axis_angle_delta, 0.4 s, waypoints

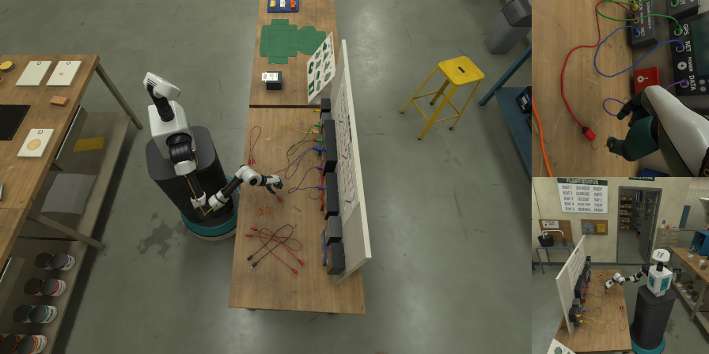R 446 -369 92, 23 -44 -87, 89 46 0, 19, tips 15 23 124, 15 71 126, 6 43 74, -10 40 66, -21 39 59. Base. Camera 251 -1034 1562, 10 46 -88, 96 -29 -5

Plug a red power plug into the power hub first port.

position: 0.5 -1.8 -6.9; rotation: -0.88 -0.41 -0.24 20.2; gripper: 1.9; thumb: 0.0 0.0 0.0; index: 0.0 0.0 0.0; middle: 0.0 0.0 0.0; ring: 0.0 0.0 -0.1; little: -0.1 0.0 0.0
base: 0.0 0.0 0.0
